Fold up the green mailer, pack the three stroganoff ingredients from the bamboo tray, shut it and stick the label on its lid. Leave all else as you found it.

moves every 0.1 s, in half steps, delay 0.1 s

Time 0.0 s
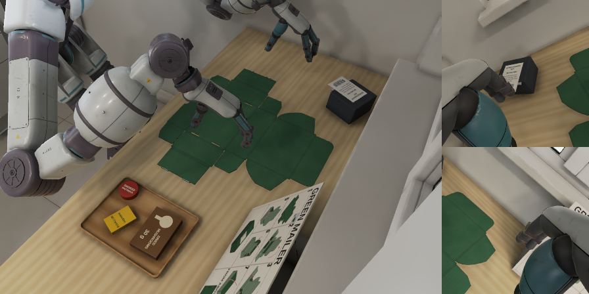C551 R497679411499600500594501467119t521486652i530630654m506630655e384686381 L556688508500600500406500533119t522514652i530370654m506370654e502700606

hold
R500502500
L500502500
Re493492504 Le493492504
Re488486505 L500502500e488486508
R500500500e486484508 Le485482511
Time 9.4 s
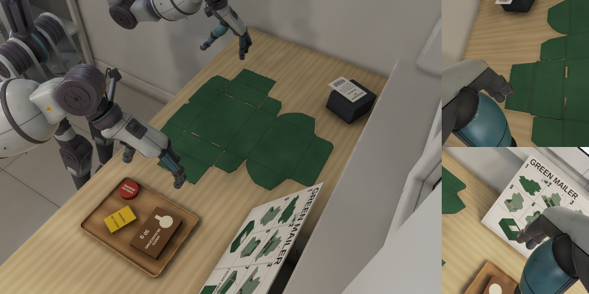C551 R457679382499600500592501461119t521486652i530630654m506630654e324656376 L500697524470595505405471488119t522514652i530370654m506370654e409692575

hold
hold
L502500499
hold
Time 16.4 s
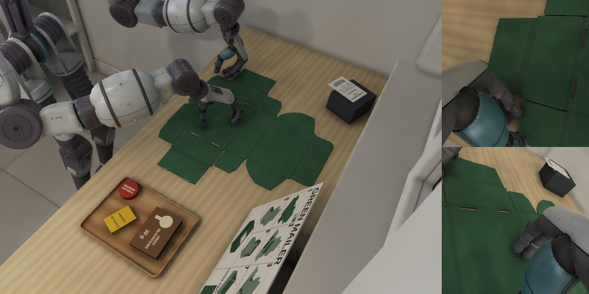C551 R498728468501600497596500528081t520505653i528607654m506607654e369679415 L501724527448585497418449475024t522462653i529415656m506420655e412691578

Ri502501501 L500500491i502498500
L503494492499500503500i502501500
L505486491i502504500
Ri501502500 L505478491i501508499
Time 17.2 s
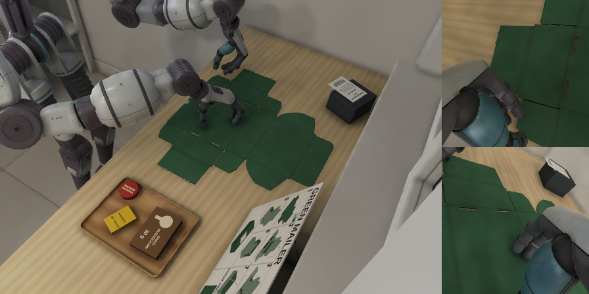C551 R498728467501600497596500528082t520505653i529607654m506608654e369679415 L500716523447585496418448475021t521462653i531421655m506421654e415690575

L492474473e549472562
L491478475e556464574
L495490485e535476546
hold
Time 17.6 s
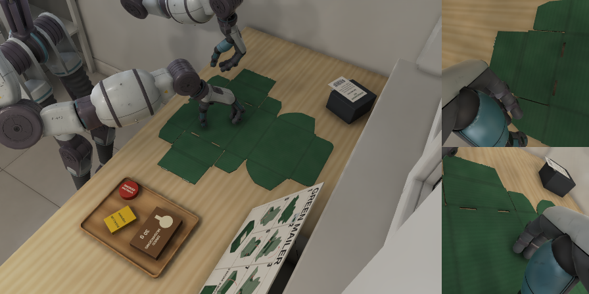C551 R498728467501600497596500528082t520505653i529606654m506608654e369679415 L497711519448585497418449475021t521462653i530422655m506421654e424685586

hold
hold
L504506498
hold
L505508498
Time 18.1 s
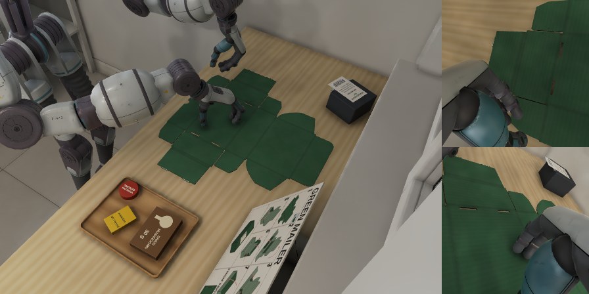C551 R498728467501600497596500528082t520505653i529607654m506608654e369679415 L497711518447585496418448475021t521462653i530422655m506421654e424685586

L508510499
hold
hold
hold
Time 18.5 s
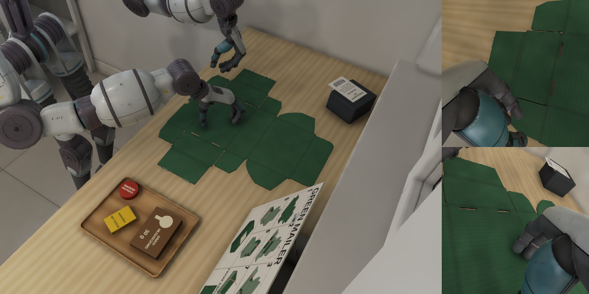C551 R498728467501600497596500528082t520505653i529607654m506608654e369679415 L498711518447585496418448475021t521462653i530422655m506421654e424684586

L509494511
L516490526501500502500e515484530
L530510544e515482544
L536544552e502488540
L531578545
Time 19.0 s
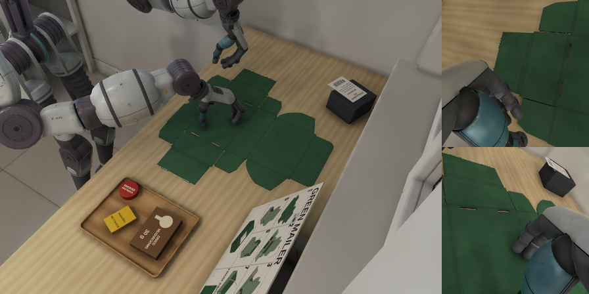C551 R498728467501600497596500528082t520505653i529607654m506608654e369679415 L501711525447585497419448475021t521462653i530422655m506421654e426682593

L524588531
L513570514
L504542500
L492520482
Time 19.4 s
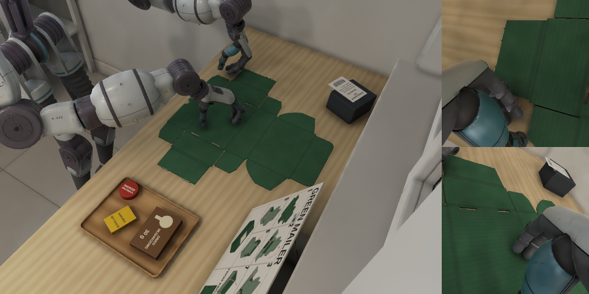C551 R498728467501600497596500528082t520505653i529607654m506608654e369679415 L504726530446584497419447475021t521462653i530422655m506421654e423683595

L480512469
L479508472
L487504481i500497501
L492502486
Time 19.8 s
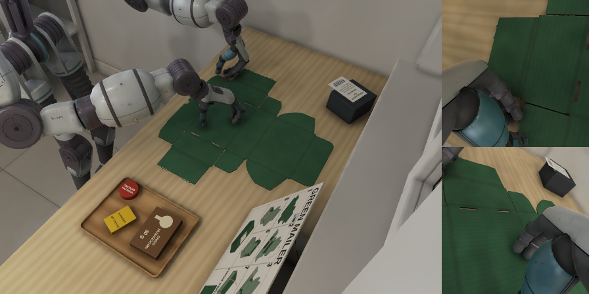C551 R498728467501600497596500528082t520505653i529607654m506608654e369679415 L502726527447585497418448474021t521462653i529421654m506421654e421684593

L494500487
L497496488
L499492487i502504499
L501484487i502506499
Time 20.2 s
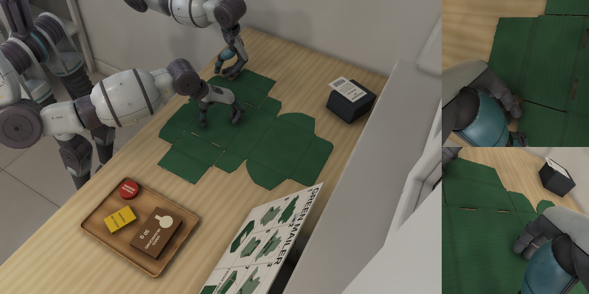C551 R498728468501600497596500528082t520505653i529607654m505608654e369679415 L501725527447585497419448474023t521462653i529416656m506421654e422684593

L503476486i502508498
L500472480i502509498
L498470477i502509498
L493472470
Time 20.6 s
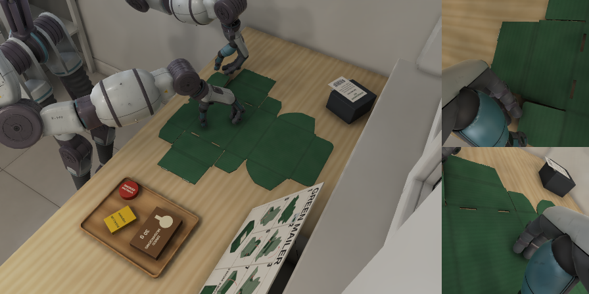C551 R498728468501600497596500528082t520505653i529606654m505608654e369679415 L501719526447585497419448473021t521462653i529420655m506421654e423683592

L489474465i501506499
L485478461
L486482463i501500500
L491492474i501497501
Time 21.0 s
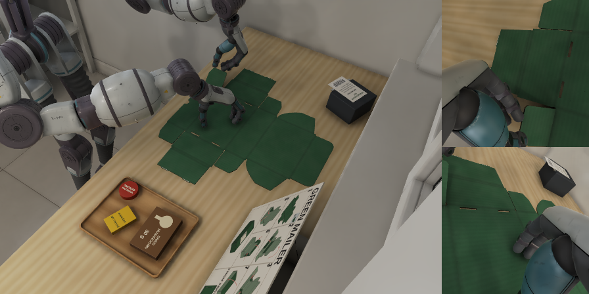C551 R498728467501600497596500528082t520505653i529607654m506608654e369679415 L498712520447585497418448474017t521462653i530429653m506421654e425683588

Li500495501
Li500493502
Li500493502
Li500492502
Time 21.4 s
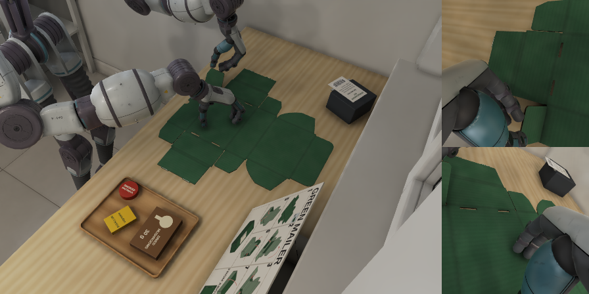C551 R498728467501600497596500528082t520505653i529607654m506608654e369679415 L497711518447585497418448475018t521462653i530426653m506421654e425683587

hold
L508500508i500494501
L514490522i500497501
L526504539
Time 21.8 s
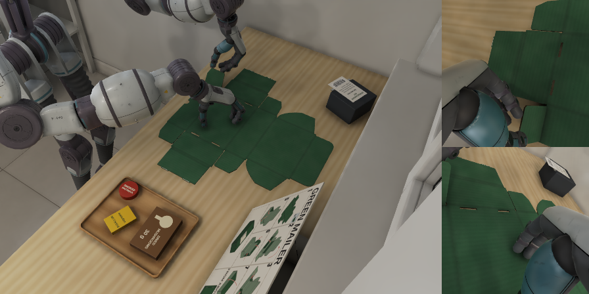C551 R498728467501600497596500528082t520505653i529607654m506608654e369679415 L498710519447585497419448475022t522462653i530419655m506421654e425683589

L535532550i500502500
L534558546i500503499
L523566527i500503499
L508552503e489504509
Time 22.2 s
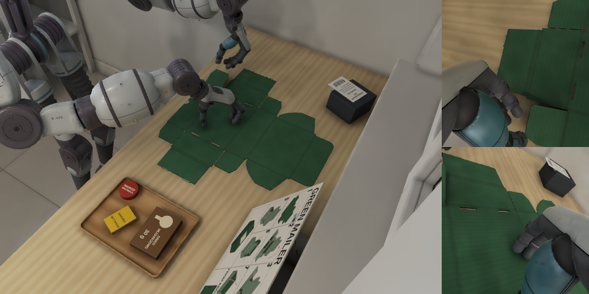C551 R498728467501600497596500528082t520505653i529607654m506608654e369679415 L503717528446584497419447475021t521462653i530420655m506421654e424682593

L495530485e492504501
L489498474
L485474470
L481458462
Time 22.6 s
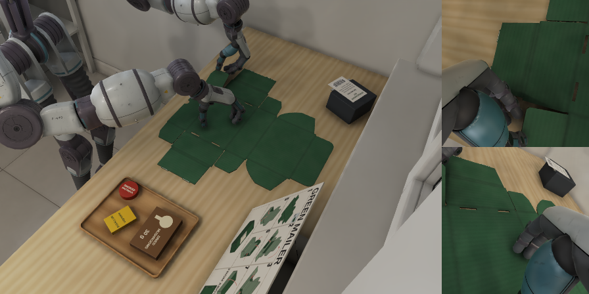C551 R498728467501600497596500528082t520505653i529607654m506608654e369679415 L502720525447584497419448475021t521462653i530421655m506421654e424683592

L475456454
L470464441
L465480435e517496484
L463504431i499501500e518494490
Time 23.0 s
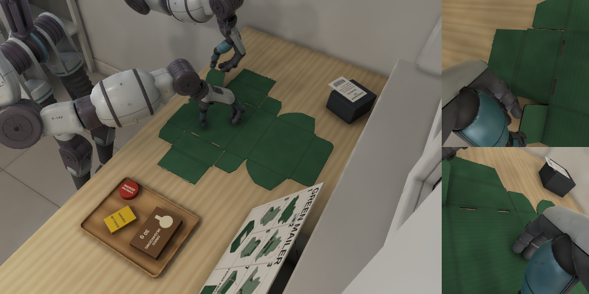C551 R498728467501600497596500528082t520505653i529607654m506608654e369679415 L495711515447585496418448475021t521462653i530421655m506421654e425683587

L466526436i499502500
L471544445
L479556457i500501500
L488556473
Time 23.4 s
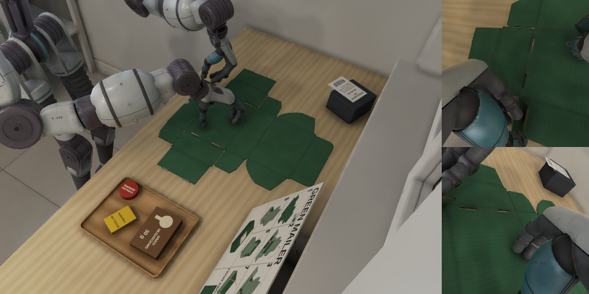C551 R498728467501600497596500528082t520505653i529607654m506608654e369679415 L488716503447585497419448475020t521462653i529423655m506421654e424685583

L495550485
L499532494i501499500
hold
L510474509i501498500
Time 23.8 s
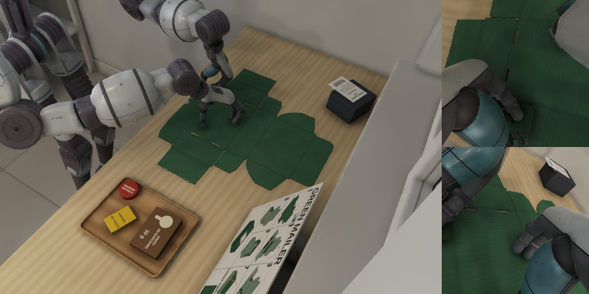C551 R498728467501600497596500528082t520505653i529607654m506608654e369679415 L486724500447584497419448475019t521462653i530424654m506421654e422686582

L519428522i500497501e530482518
L535404544e563456553
L547412562i500499500e583434584
L573452553i500501500e594422579
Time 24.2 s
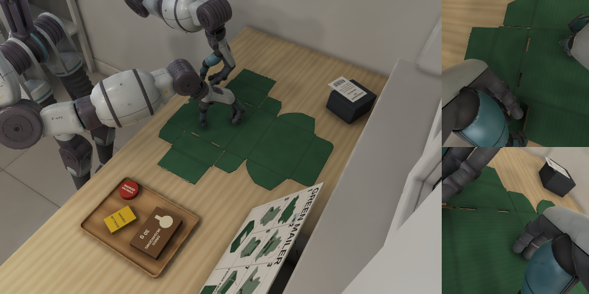C551 R498728467501600497596500528082t520505653i529607654m506608654e369679415 L490709506447585497418448475021t521462653i530421655m506421654e432678591

L599494522e597418547
L615524493e584434502
L623536481e565458465
L621542477e551474443
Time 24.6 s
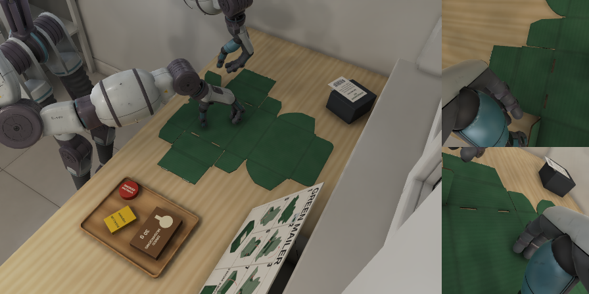C551 R498728467501600497596500528082t520505653i529607654m506608654e369679415 L509708510446584497419447475020t521462653i530422655m506421654e449665594

L619544478e548474435
L620542476
L620542476
L614546476
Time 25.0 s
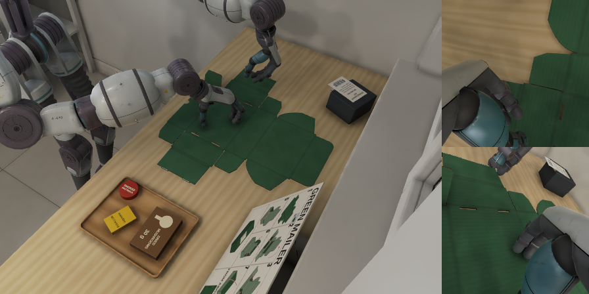C551 R498728467501600497596500528082t520505653i529607654m506608654e369679415 L533716506445584497419446475020t521462653i530422655m506421654e460658578

L606548478
L573548481
L533546486
L508536492
